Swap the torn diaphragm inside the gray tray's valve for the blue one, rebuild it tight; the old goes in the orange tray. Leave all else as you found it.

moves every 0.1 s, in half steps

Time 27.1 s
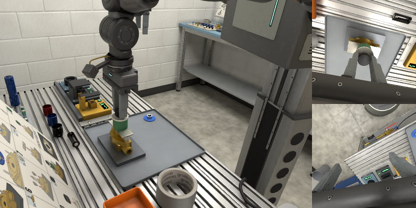C528 R486549504500600500529500404110e508447553 L479581390500600500436500577026e523490354

L501498499500376500500e501496499
L501498499500376500500e501498499
L501498499500374500500e501496499
L501498499500376500500
L501498499500376500500e500498500
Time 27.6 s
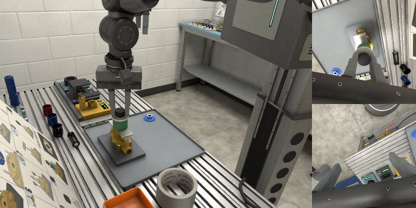C528 R486548504500600500529500404110e508447553 L479581390500600500402500482026e523490354

L501498499500376500500e500498500
L501498499500376500500e500490503
L501498499500376500500
L501498499500382500500e501496499
L501500499500422500500
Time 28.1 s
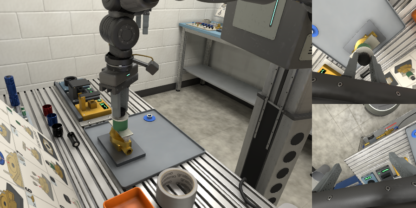C528 R486549504500600500529500404110e508447553 L479581390500600500467500406026e523490353

hold
hold
hold
L501480499
L507460495500502500500
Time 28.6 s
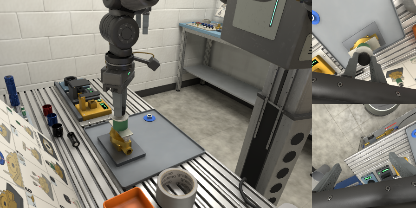C528 R486549503500600500529500404110e508447553 L479579390500600500480500402026e523489353

L531454477500514500500
L558470455500528500500
L576504442500536500500e539484425
L576538439501538499500
L566572446500534497500
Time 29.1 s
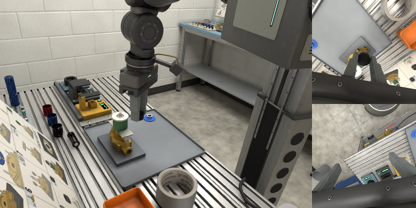C528 R487548503500600500529500404110e508447553 L492577380499600500460500409026e531484339

L553590459500526497500
L538602472500518500500
L527606479500514500500
L516602488e497566495
L509590492500504500500e495558506
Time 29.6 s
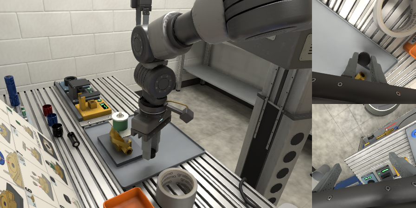C528 R487548503500600500529500404110e508447553 L501601373501600500445501416026e533500332

L504564498
L500538500500500503513
L499516501
L500506500
hold
